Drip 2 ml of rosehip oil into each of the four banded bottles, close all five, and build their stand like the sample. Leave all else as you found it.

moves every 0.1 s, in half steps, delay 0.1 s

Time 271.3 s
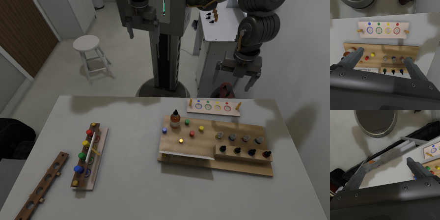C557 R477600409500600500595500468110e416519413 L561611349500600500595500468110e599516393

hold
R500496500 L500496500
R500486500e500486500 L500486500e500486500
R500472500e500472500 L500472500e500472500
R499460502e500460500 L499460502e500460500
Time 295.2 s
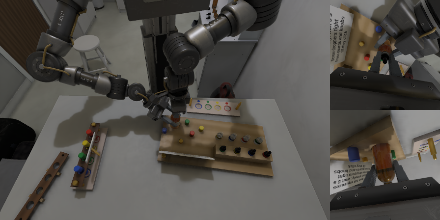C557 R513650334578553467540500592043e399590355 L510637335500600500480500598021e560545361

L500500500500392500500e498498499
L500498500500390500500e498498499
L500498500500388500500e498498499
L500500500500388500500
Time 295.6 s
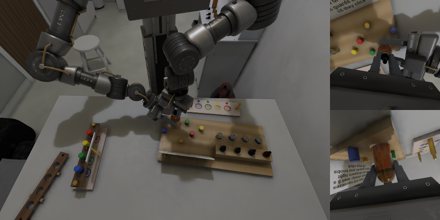C557 R513650334578553467540500592043e399590355 L510637335500600500416500554021e560544361

L500498500500390500500e498500499
L500498500500390500500e498492499
L500498500500390500500e497496498
L499498502500390500500e498496499
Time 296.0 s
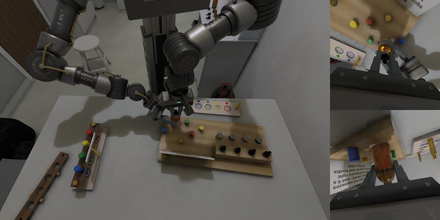C557 R513650334578553467540500592043e399590355 L510637335500600500403500475021e560544361

L500500500502390501500
L499500502502390501500e498502499
L500498500500390500500e500498500
L500498500500390500500e498500499
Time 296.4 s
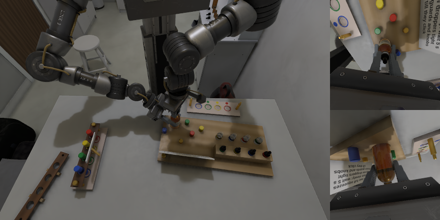C557 R513650334578553467540500592043e399590355 L510637335500600500452500412021e560545361

L500498500500390500500e500500500
L500500500502390501500e500494500
L499500502500396500500e502500501
L499498502500400500500e500496500
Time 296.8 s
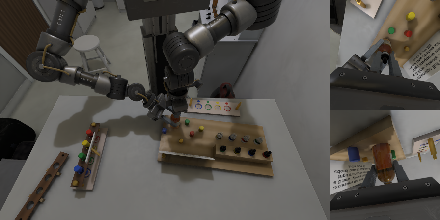C557 R513650334578553467540499592043e399590355 L510637335500600500531500405021e559544361

L500498500500422500500
L501500498500450500500
L500500500501476503500
L500500500499492502500
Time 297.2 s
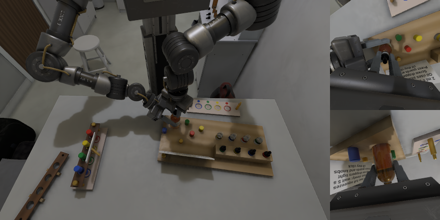C557 R513650334578553467540500592043e399590355 L510637335501600500577500437021e559545361

hold
L500500500500500500500
L500500500500500500510
hold
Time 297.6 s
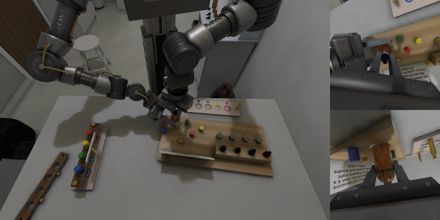C557 R513650334578553467540500592043e399590355 L510637335500600500580500440021e560545361

hold
hold
L500500500500504500500
L500500500500516500500
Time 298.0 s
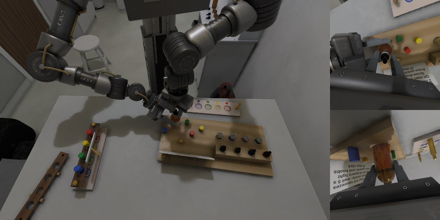C557 R513650334578553467540500592043e399590355 L510637335500600500580500440031e560545361

L500498500500532500500e496482500
L500498500500562500500
L500500500500588500500
L500500500500600500500
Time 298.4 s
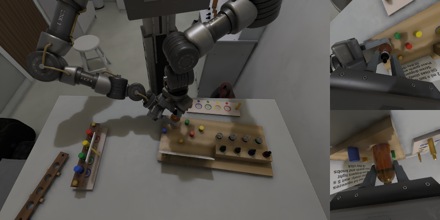C557 R513650334578553467540500592043e399590356 L510637335500600500561500421031e559542361

L500500500500606500500
L500500500500610500500e485466498
L499500502500610500500e488476500
L502498501500610500500e498490499
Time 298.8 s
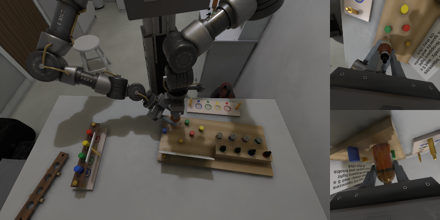C557 R513650334578553467540500592043e399590355 L510637335500600500488500401031e556537361

L502498501500610500500e501496498
L500500500500610500500e501502498
L500500500500610500500
L500500500500610500500e497496501
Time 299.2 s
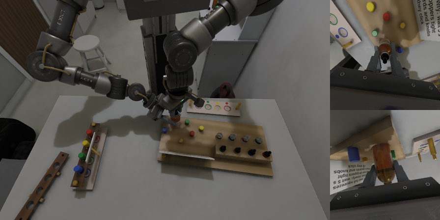C557 R513650334578553467540500592043e399590355 L510637335500600500420500440031e556535361

L500498500500610500500e504502498
L502500501500610500500e506508497
R500500500 L499500502502608501500e500504500
L500500500502610501500e499498497
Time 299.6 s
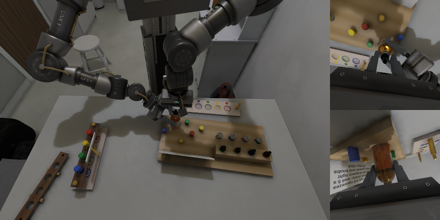C557 R513650334578553467540500592043e399590355 L510637335500600500402500518031e556535361

L500500500499610502500e505500499
L500500500499610502500e499496502
L500500500500610500500e497496498
L500498500500610500500e501504498
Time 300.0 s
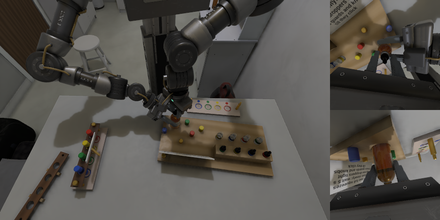C557 R513650334578553467540500592043e399590355 L510637335500600500446500584031e556535361

L500500500500610500500e503508499
L500500500499610502500e503498499
L500500500500608500500e498498499
L500500500500606500500
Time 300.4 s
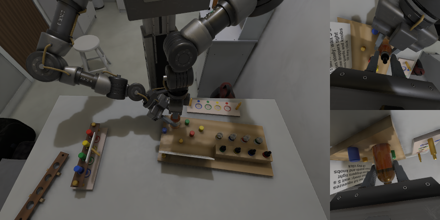C557 R513650334578553467540500592043e399590355 L510637335500600500524500597031e556535361

L499500502500600500500
L500498500500576500500
L500500500500548500500
L503500499500524500500
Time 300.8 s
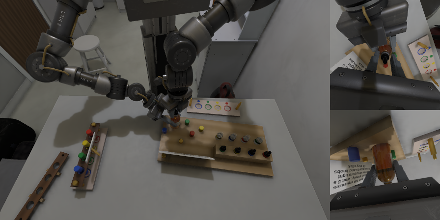C557 R513650334578553467539500592043e398590355 L510637335500600500581500559031e554532361

hold
hold
L499500502500500500469
hold
